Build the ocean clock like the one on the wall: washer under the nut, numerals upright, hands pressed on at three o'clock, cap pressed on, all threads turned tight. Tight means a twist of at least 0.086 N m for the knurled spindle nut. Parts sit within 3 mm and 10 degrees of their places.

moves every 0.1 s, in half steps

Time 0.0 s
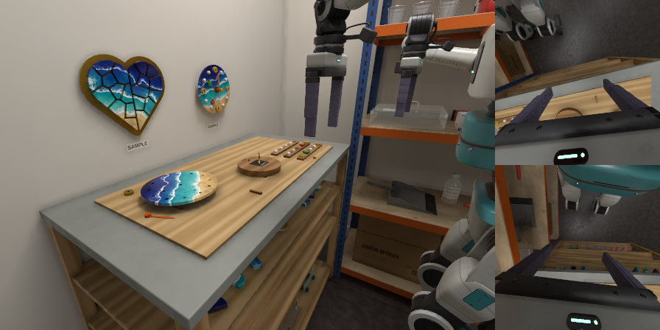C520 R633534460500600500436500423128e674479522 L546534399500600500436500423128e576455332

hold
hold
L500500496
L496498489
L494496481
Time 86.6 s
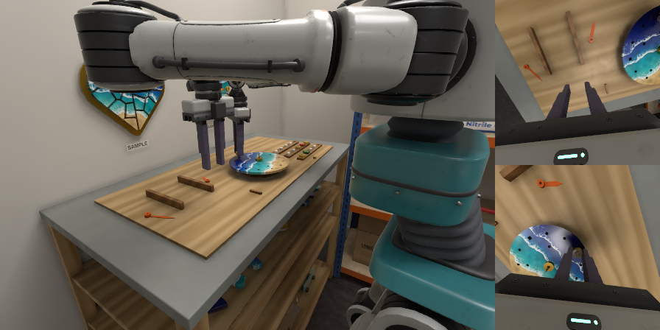C520 R490570469499600500467499594023e565497463 L475556401500600500568500573037e463492327

R502502499
hold
R502508499
R500510500
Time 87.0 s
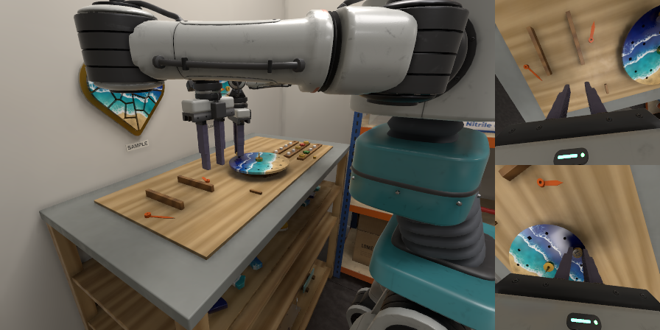C520 R490571469500600500467499594023e565498464 L475556401500600500568500573037e463492327

R500508500
hold
R500502500
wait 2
R500504500
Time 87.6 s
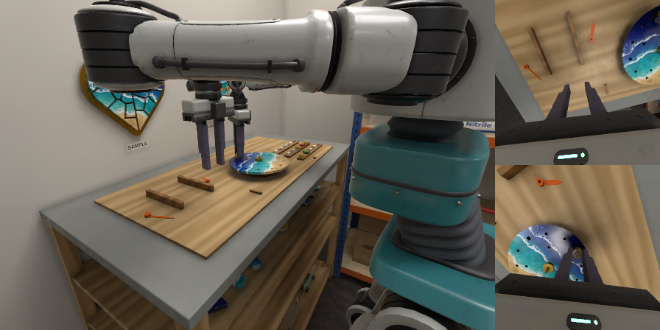C520 R490571469499600500467499594023e565498464 L475556401500600500568500573037e463492327

R500508500500500500511
hold
R500502500
hold
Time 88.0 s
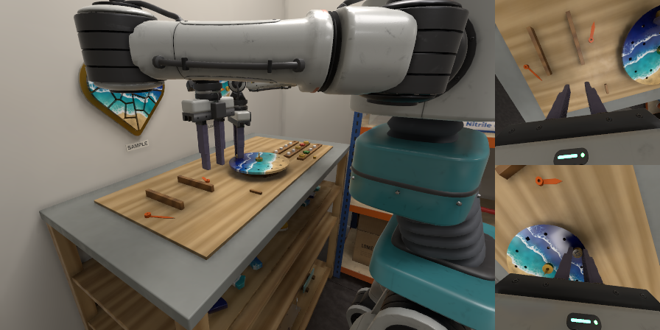C520 R490572469500600500467500594023e565499463 L475556401500600500568500573037e463492327

hold
hold
R500498500
R500486500
R503472501
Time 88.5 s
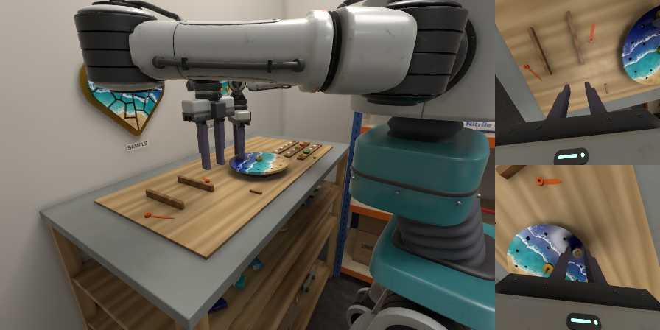C520 R490572469500600500467500594034e565498464 L475556401500600500568500573037e463492327

R524460507
R551456513
R576474522e572478563
R593498524e589486565 Le500500500
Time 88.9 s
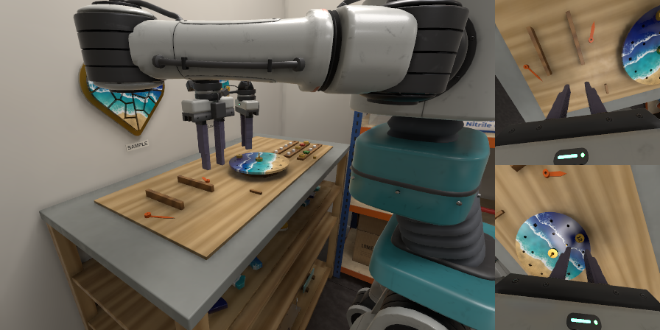C520 R500564472499600501467499594034e576494473 L475556401500600500568500573037e463492327

R601510526
R604512527
R604510527
R604512527
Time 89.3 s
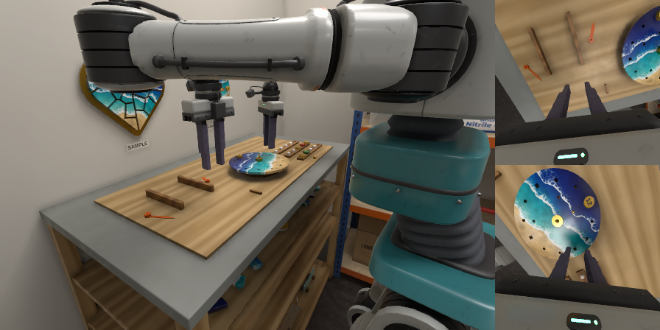C520 R522566477499600501467499594034e598493484 L475556401500600500568500573037e463492327

R604512527498502497500
R604512527
R602514528
R594518525
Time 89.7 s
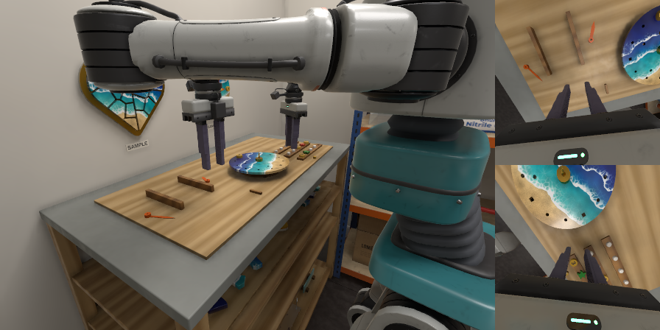C520 R545568483499600500468499595034e620494488 L475556401500600500568500573037e463492327

R567532518
R535542510
R513530502
R503510501
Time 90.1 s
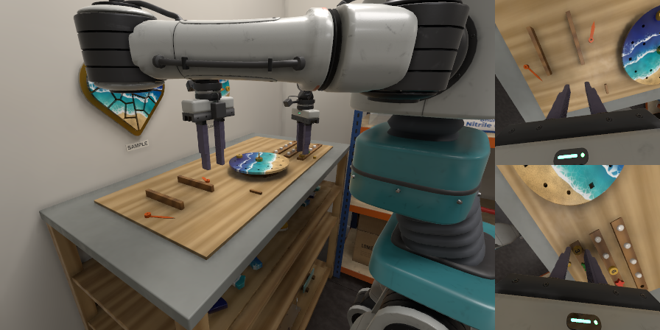C520 R555575485500600500468500595034e629497487 L475556401500600500568500573037e463492327

hold
hold
R498514501
R498524501500500500466
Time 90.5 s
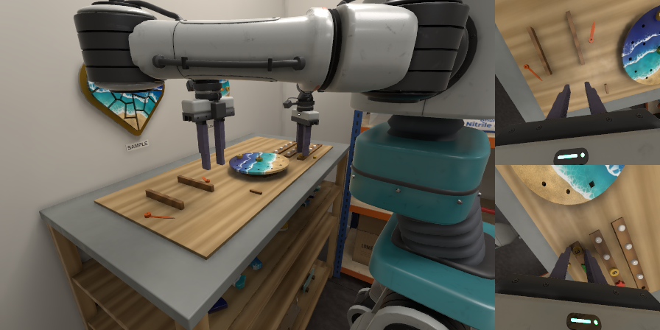C520 R555576485500600500468500595034e629497487 L475556401500600500568500573037e463492327

R500518500
hold
hold
R500498500
R500484500
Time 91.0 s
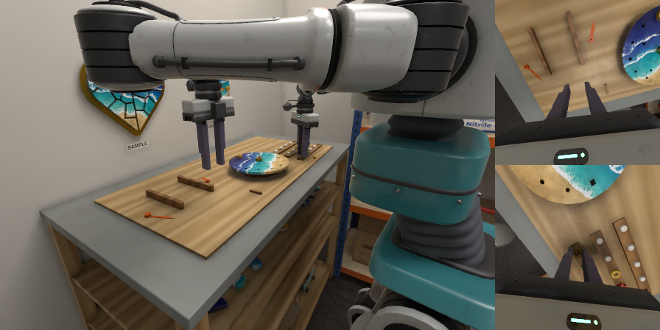C520 R555579485500600500468500595023e629498487 L475556401500600500568500573037e463492327

R497464499
R484450495
R466444489
R441460480500498500500
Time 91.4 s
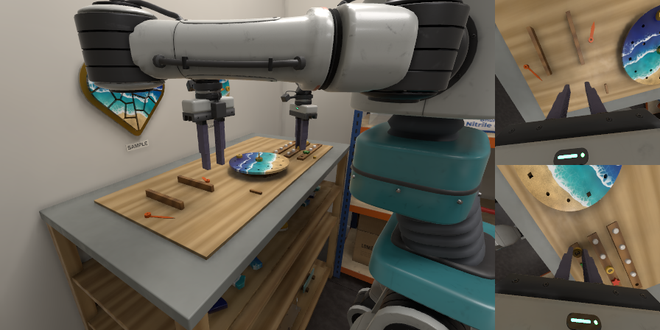C520 R551569484500600500468500595023e626495488 L475556401500600500568500573037e463492327

R420478476
R412488474
R412488474500498500500
R415494474
